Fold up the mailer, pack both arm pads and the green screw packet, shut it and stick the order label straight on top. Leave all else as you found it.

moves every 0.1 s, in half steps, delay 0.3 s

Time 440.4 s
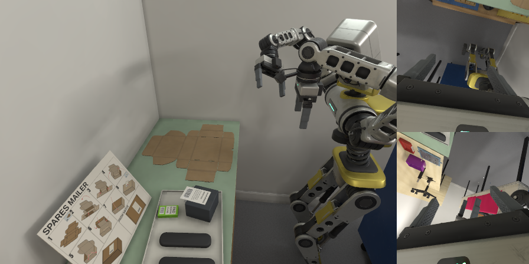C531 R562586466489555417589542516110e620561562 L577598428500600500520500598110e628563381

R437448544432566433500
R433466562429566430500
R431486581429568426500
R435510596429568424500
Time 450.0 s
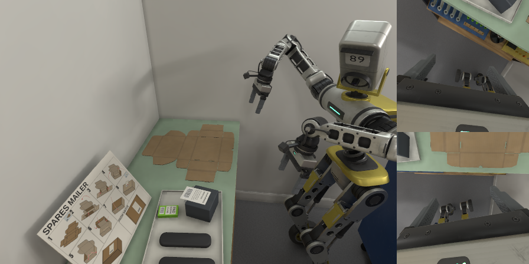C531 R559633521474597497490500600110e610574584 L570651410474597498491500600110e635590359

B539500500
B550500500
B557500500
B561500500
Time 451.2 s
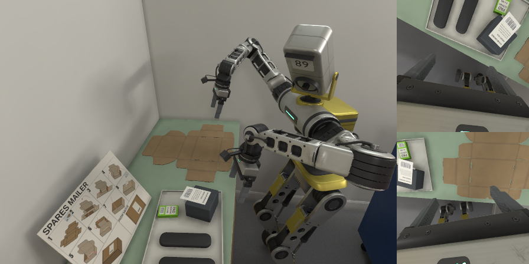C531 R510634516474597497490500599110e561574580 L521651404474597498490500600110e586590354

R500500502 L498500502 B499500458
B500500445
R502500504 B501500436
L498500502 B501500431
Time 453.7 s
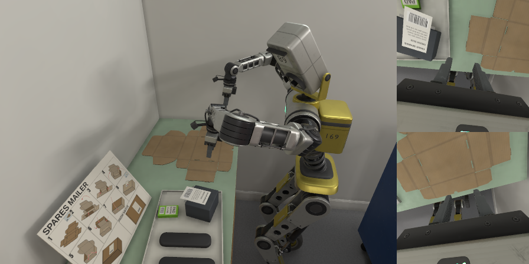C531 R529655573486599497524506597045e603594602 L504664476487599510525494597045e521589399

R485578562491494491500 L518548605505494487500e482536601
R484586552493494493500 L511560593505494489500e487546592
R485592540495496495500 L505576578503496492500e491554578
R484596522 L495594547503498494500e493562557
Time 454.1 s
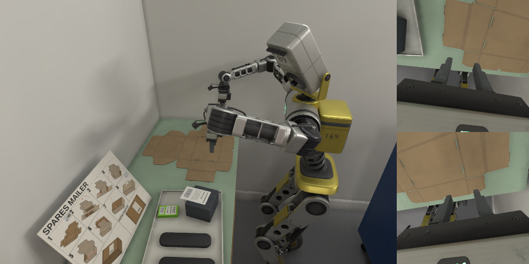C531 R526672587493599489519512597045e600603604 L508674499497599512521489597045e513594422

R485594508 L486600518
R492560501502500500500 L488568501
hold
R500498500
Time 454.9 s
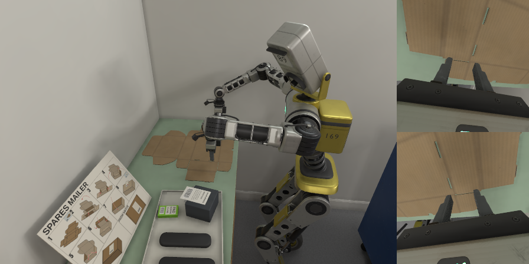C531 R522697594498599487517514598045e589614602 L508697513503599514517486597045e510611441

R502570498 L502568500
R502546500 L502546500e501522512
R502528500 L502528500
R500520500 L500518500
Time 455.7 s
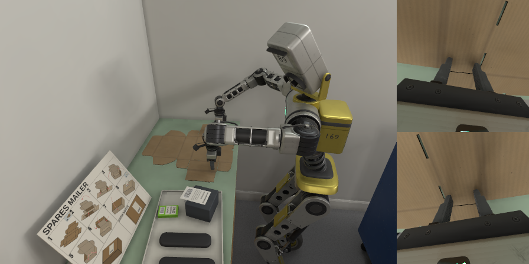C531 R522712594497599487517513598045e586621601 L508712513503599514517486597044e510620444

R502512498 L502512498
R519512488498500500500 L518512484500502500500
R537512475498502500500 L539512469500504500500
R553512468496504498500 L554512459500504498500
R556512465496504496500 L557514457500504496500
R554512465496504496500e542506513 L558514459500504496500
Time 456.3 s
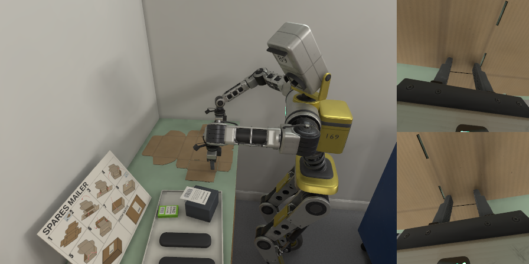C531 R523712593497599488517513598045e587621601 L509712512502599514518486597044e510619444

R557512467496504496500e544512513 L554514461500504496500e495510470
R557512467496504496500e544512511 L537512473e495518476
R553512470496504496500e535508508 L518510486
R538512477 L509494495
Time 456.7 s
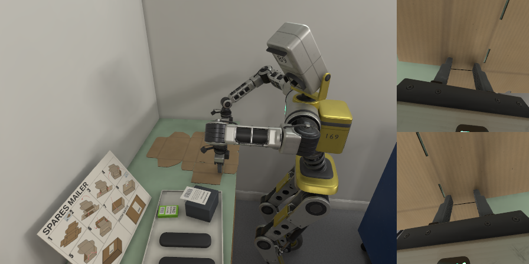C531 R532712587495599488519512597045e595620604 L519712505501599514522486597044e509616439

R521510488 L506480497
R511494495496502496500 L500480500
R510480497
R502480498
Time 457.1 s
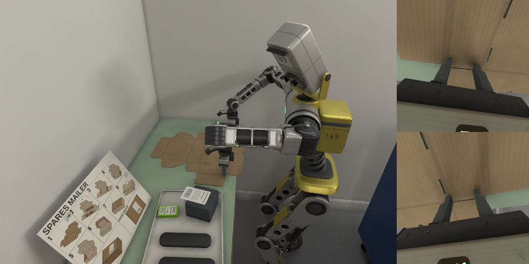C531 R541712582495599488521513597045e602620606 L523712501503599513523487596045e509617436

hold
R500498500 L500500500
hold
R506500503 L506502497
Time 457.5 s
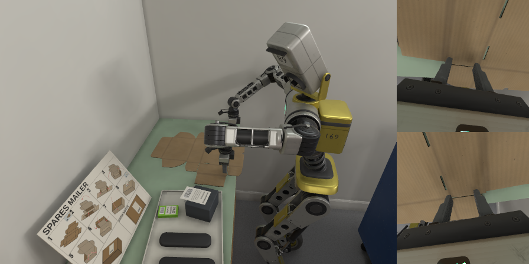C531 R542710582496599487522514597045e605620607 L524709501503599514522486597045e509615434

R538506514506498497500 L536506482494500503500
R568514526512498497500 L563514468488498503500
R555522522e547512505 L550520476e503504524
R523524509504500500500 L521524489496500500500
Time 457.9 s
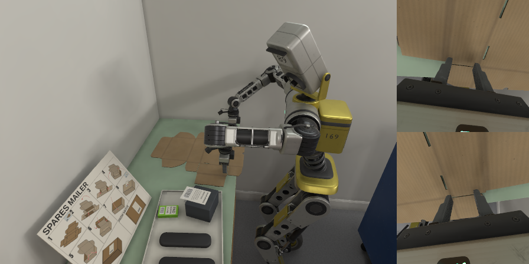C531 R543709582497599486522514597045e605620607 L524709501503599514522486597045e509615434

R504518502 L504516498
L500506500
hold
hold
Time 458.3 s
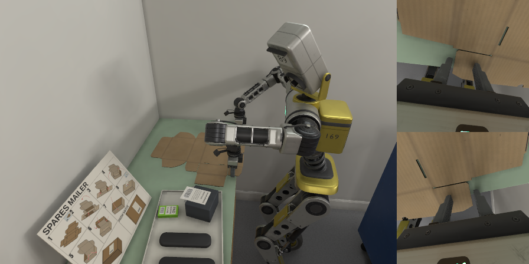C531 R553713586498600492521508597045e613621607 L533713496501600508522492597045e509616438

R499506490 L503504506
R498506482 L504504514
R495506474 L507504521
R495504474 L507504525
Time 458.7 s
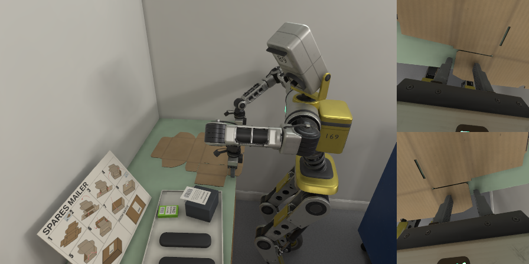C531 R553713586498600493521507597045e613622607 L533713496501600508522492597045e509616439

R495504478 L504504520
R495502478492498501500 L504502518
R495494478490498501500 L504492518512500497500
R496484480488498503500 L504482518514500496500
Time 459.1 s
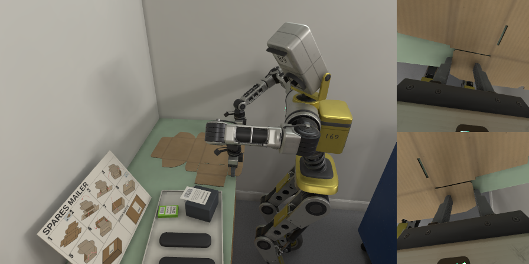C531 R552714584499600495522505597047e611622607 L534713498501600505521495598047e510617441

R495474478486498504500 L505472522516500496500
R495470476484500504500 L507468523518502496500
R495470472482500504500 L505466526518502496500
R495468470480498504500 L505464530520502496500
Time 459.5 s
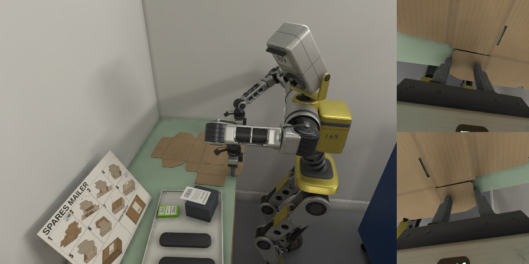C531 R552711584498600492521508597048e614621607 L534712498501600507521492598047e509615439

R492468465480498504500 L508464535522500495500e501488488
R491470459478498503500 L509464541522500495500
R490470453476500505500 L510466549523502493500
R488474447476500505500 L512472555525502493500
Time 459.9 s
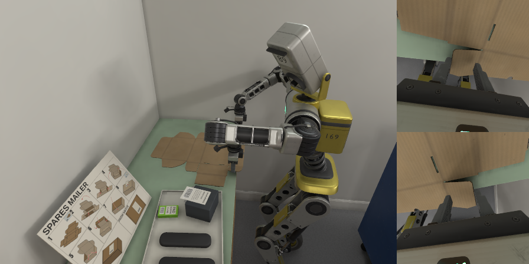C531 R552705582496599486521515597048e617620608 L534705499503599514521486597047e509613435

R487480439474498505500 L513478563525500493500
R486488433474498505500 L514488567525500493500
R484504433476500505500 L514502567523502493500
R484518433478500503500 L514516565519502494500e502534530
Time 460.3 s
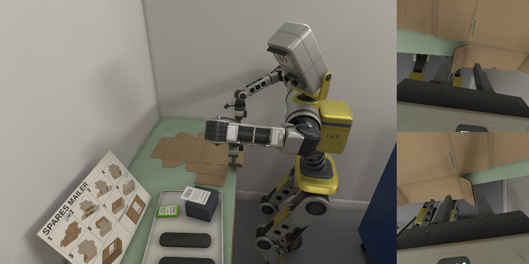C531 R550696575494597475521525594046e619619608 L535696506505597525520474594046e509609433

R488536445480500502500 L512536555517500494500e501542528
R488544453480500504500 L510544547518500496500e501548522
R494540462485500506500e473512497 L508540535514500496500
R495540470490500503500 L505540528510500497500
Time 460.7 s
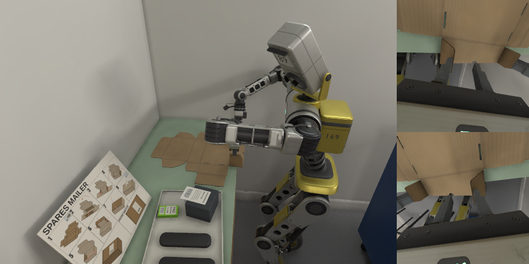C531 R547696561492591460520541589045e614621608 L539695521509591540520459589045e509616439

R494540481 L505542522506500499500
R496538486498500500500 L504538514
R499524492 L501524508
R500502498 L500500502
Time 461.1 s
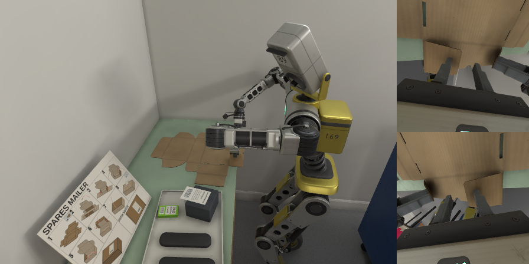C531 R546703554490587452519549585045e610623607 L540703527511587548519451585045e510623442

R500460504502500500500 L498458496498500500500
R503412512508500499500 L497412488492500501500
R507388527524498495500e526480501 L493390471478500505500e502396498
R511400539535500492500e516460500 L491398459465500508500e509394507
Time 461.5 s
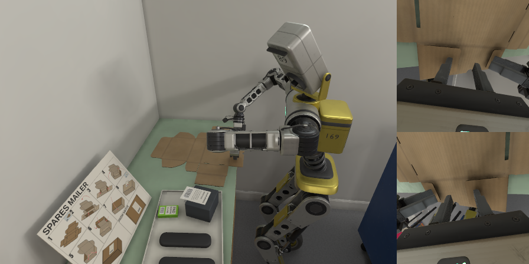C531 R545708552489587452519549585045e607624607 L541708529510587548519451585045e511626443

R508440533525502493500 L495436470472500505500e509436507
R502476514510500497500 Le505476505
hold
L500500500
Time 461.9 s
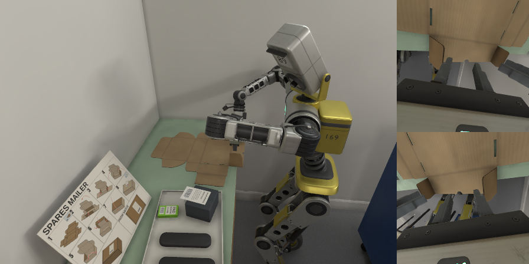C531 R547686558492594468520533592045e614616607 L539685523506594533520467592045e511606443

hold
hold
hold
R463504530506500499500 L452504487494500501500
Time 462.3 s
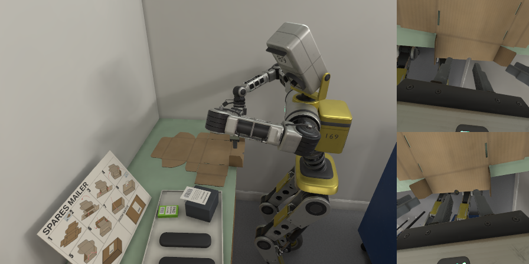C531 R547685559494595470520531593045e613616607 L539685522507595531520469593045e511605443

R427508561512500499500 L406508475488500503500
R410510573514500496500 L386510469486500504500
R410508573516500496500e424490485 L390510469484500502500
R412508575516500496500e419490479 L390508471484500504500
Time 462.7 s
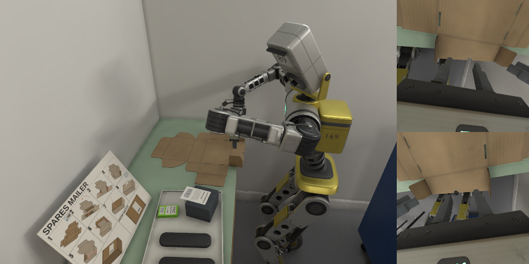C531 R544685562493596471520529593045e611616607 L536685521506596529520470593045e511606442

R410508575516500498500e423496475 L390508471486500504500
R412512575516498498500e420504469 L390512469486500504500
R414520571514498498500e415512462 L394520472486498504500
R426546557510500499500 L411546480490498503500
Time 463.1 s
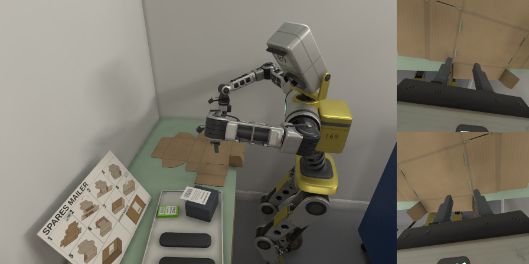C531 R525687577496598481521519596045e595614604 L511687515504598518521481596045e510609437

R441578545508500499500 L430578486494500503500
R455598531 L449598492e506560532
R466602522 L461600494
R479578512 L478576499
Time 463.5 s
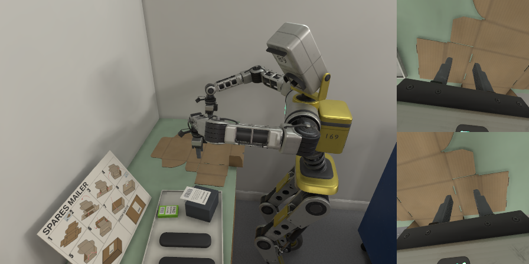C531 R507692592498599490520510597045e577617596 L489692509503600509520490597045e509615439

R492548503 L494546501
R498522500 L500518502
L500506502
hold
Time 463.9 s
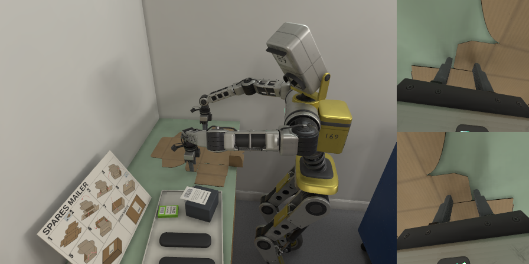C531 R500711597499600492520508598045e566631586 L481711507502600508520492598045e511628445

hold
R499506494 L501506510
R498506486500502500500 L502506518
R497506478 L505506524502502500500
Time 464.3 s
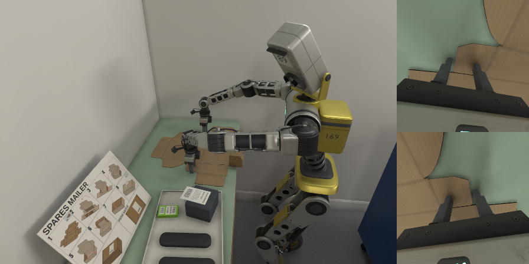C531 R499713597498600492520508598045e565632585 L480713507502600508521492598045e511629445

R497504476 L507504525
R496504480 L507504521
R496502480 L507502521
R496494480490498501500 L507494521510502499500
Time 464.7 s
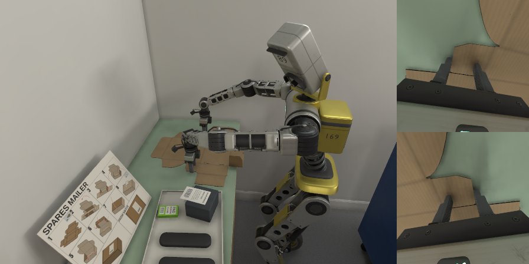C531 R499713595498600494521506598047e566632586 L480713509501600506521494598046e512630448

R496484480488498501500 L509482521514500496500
R493474479486500502500 L509472521516500496500
R493470475484498504500 L509468523516502496500
R495470472484498504500 L509468525516502496500
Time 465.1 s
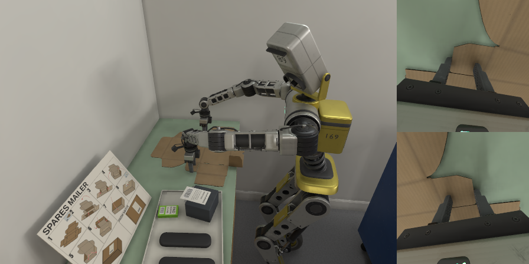C531 R499713595498600493521507597047e566631586 L480713509501600507521493598047e512630448

R492470469482498504500e507484507 L509466529518500496500
R492470463480498502500 L512464535520500496500
R491470457480498502500 L513464541520500496500
R488472451478498505500 L516468548522502495500
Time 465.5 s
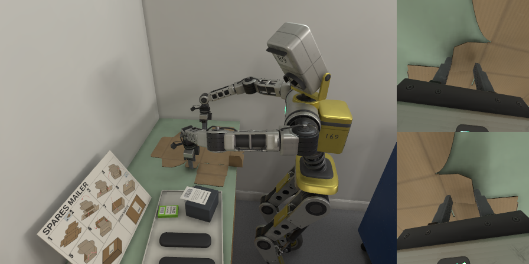C531 R499706594496599487521514597047e568629588 L480706510503599513521486597047e511627444

R488476445476498505500 L516472552524502495500e498496500
R487482439476498503500 L517480560523500493500e503500506
R486490433476498503500 L518488566523500493500
R486504429476498505500 L518502568521500493500
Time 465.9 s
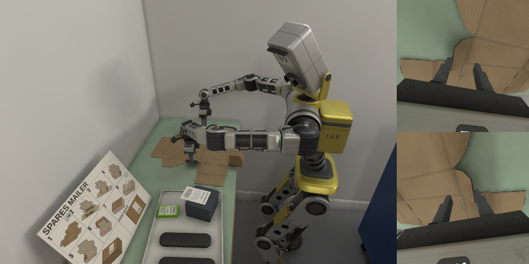C531 R497696587494596474521526594046e569625590 L482696517505596526520473594045e510623442

R486518433478500505500 L518518564519502494500
R488536445482500502500 L517536556517500494500
R488546453482500502500 L512548547516500496500
R494540462486500504500 L508538537514500498500
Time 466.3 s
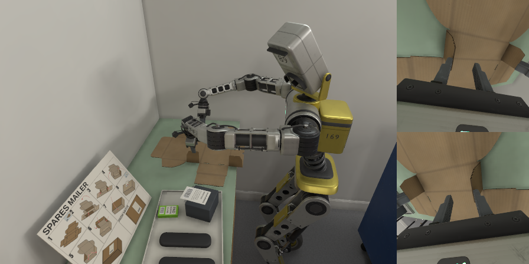C531 R495694574491592461519540590045e569627590 L485694531508591540520460589045e511626446

R497542470490500503500e492524487 L507540529510500499500
R495542478e490520485 L505542522506500499500
R496538486e490520485 L504538514
R499524492e495512491 L501524508
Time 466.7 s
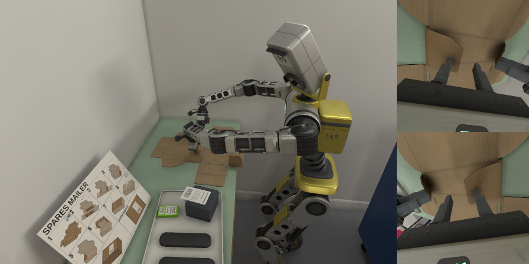C531 R493703565490587452518549585045e567633587 L487703539510587548519451585045e514635452

R500502498 L500500502
R500460504502500500500 L500460496498500500500
R504414514508500497500 L497412488492500501500e477434477
R508386531524500495500 L495388470476500505500e482406486
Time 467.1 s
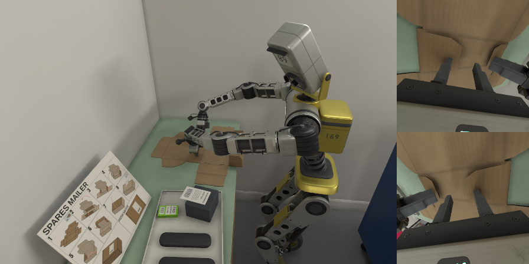C531 R492708564489587452518549585045e566635585 L487708541510587549519450585045e516638455

R511398541535500492500 L493398459465500508500e492408503
R505438530526500495500 L492438469472500505500e499440512
R501480512510500497500 Le503478508
hold
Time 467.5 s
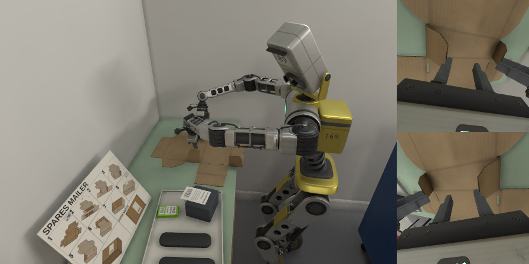C531 R493690568491592462519539590045e568625589 L487690536508592538520461590045e513626452

hold
hold
hold
L500500500
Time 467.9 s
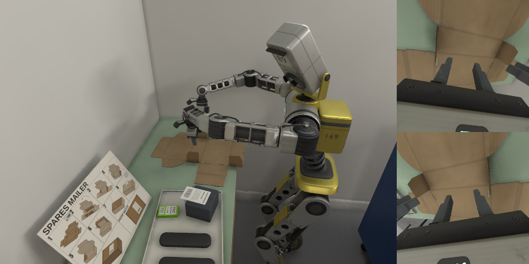C531 R494685571494595470520531593045e568619590 L486685534507595530520469593045e513619453

R518500520504500500540 L507500473496500500540
R551498558512500499540 L521498425488500503540
R577496590516500496540e568478546 L531498390482500504540
R584498597518500496540e572478544 L536498379482500504527
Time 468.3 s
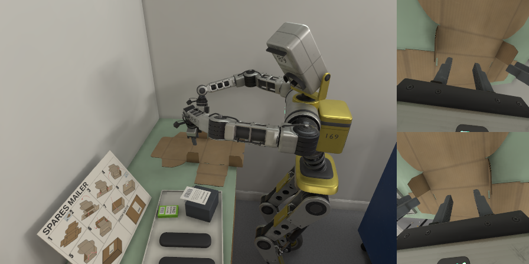C531 R494685571494595470520531593045e568619590 L486685533507595530520469593045e513619453

R582500597518500496540e571484538 L536500377480500504500
R582504597520500496540 L536504377480500502500
R574526582516500496540 L534526395484500502500
R561566555510500497526 L530568426488500501500
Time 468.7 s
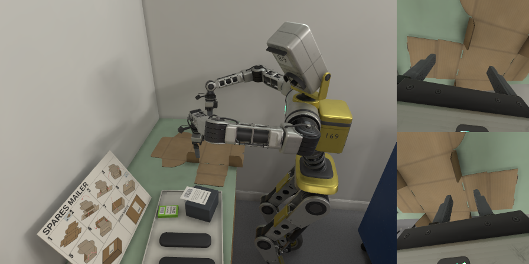C531 R510684590496598482521519596045e581615598 L493684510503598519521481596110e509611436

R544600531506500497500 L525602455e497536488
R532614516 L523614473e495550509
R521600508 L518598484
R510570503 L509570493
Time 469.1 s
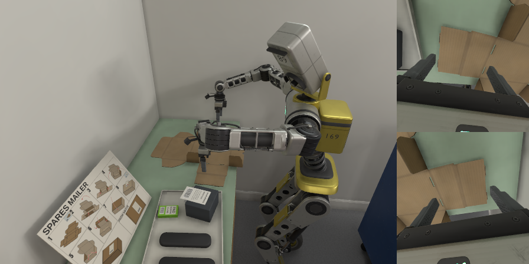C531 R525697605498600492521509597110e595619604 L500697490502600509521491597110e509611421

R502538500 L502538498
R500514500
L500506498
hold
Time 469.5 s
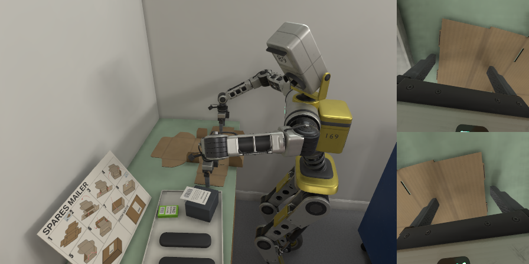C531 R528712606498600492521508597110e593624604 L503712488502600508521491597110e508619422

hold
R501504490 L503504506
R502504480 L505504511
R501504472e498496500 L508504517
R497504474e496494498 L509504523
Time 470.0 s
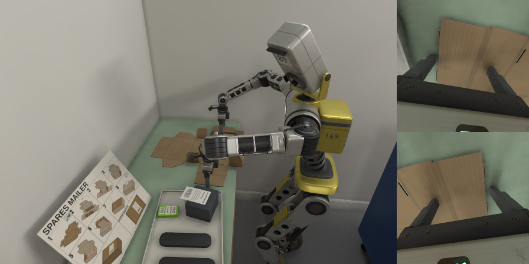C531 R528713606498600493521507597110e593625603 L503713488501600508521492597110e508620423

R498502482 L506502519
R496500484 L506498517
R496490484492500501500 L506488517510502497500
R496478484490500501500 L506478519512502497500
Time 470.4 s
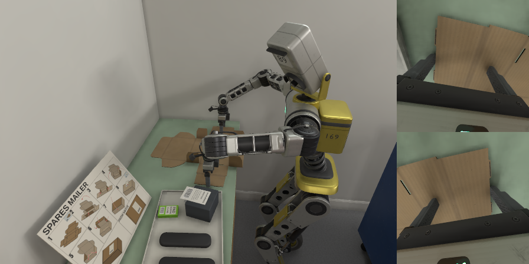C531 R529713604498600494521506598110e593624603 L503713489501600505521495598110e508620425

R496470480488500501500 L504468520514500498500
R493468477488500501500 L504464520
R493464473488498503500 L507460525512502497500e501478494
R491462471e508484503 L507460529512502497500
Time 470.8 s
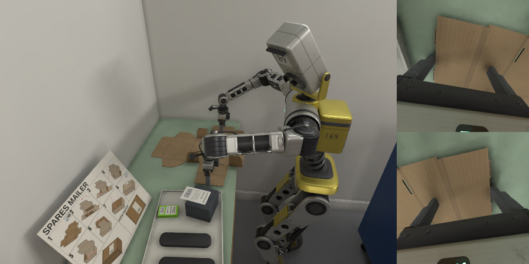C531 R529711604498600493522507597110e594623604 L503712490502600506522493597110e508619425

R490462465488498501500 L508460535512500497500
R489462457 L509460541512500497500
R488466451488498501500 L512462547512502497500
R488468447488500503500 L512464549510502499500
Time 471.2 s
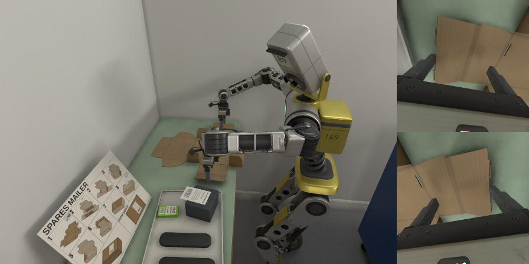C531 R529704602497599490522510597110e596621605 L504704491502599510521490597110e509615423

R488470445 L512468553508500499500
R487476443 L512476555
R488488447 L512488553
R490496449 L512496549
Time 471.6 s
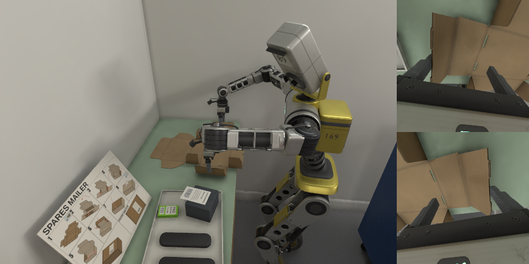C531 R526696594496599485522515596110e597618605 L506696500504599515522484596110e509612426

R491502459 L509502541
R495504476 L505506526
R504506520498498500500e504498502 L495506478502500500500e498498482
R514506567496500500500e525500505 L484506431e495492436
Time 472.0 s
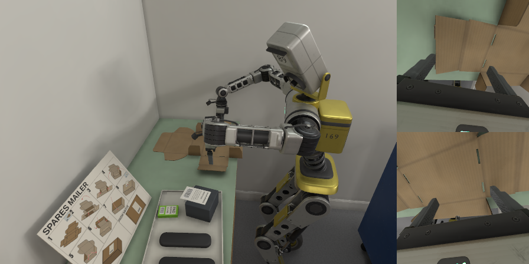C531 R524693582496599483522517596110e594617604 L508693511504598517521483596110e509612434

R521506590496500500500e529506509 L477506410504500500500e497490410
R521510590496500500500e525510509 L479510410504500500500
R517530575e512512503 L483528423504500500500
R513546557 L487546443
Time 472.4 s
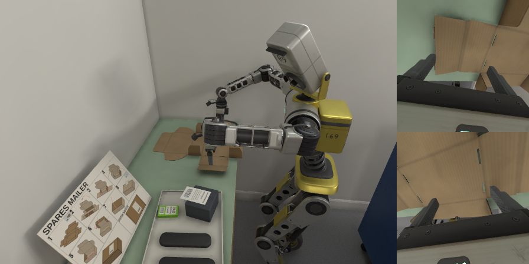C531 R525694586496598482521519596110e595617604 L507694507504598518521482596110e509612431

R508536531500500500500 L494536468
hold
R500500502
L500500500
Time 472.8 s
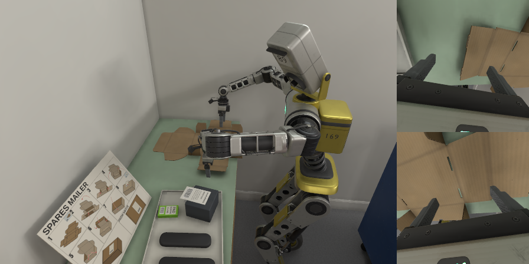C531 R529701603496598480521521596110e598621605 L503701490504598521521479595110e509615415

R498500496 L501500508
R491496479506496499500 L514500549498498500500
R486498465510492499500 L525498594496498500500
R486516469510494497500 L532496617494496501500
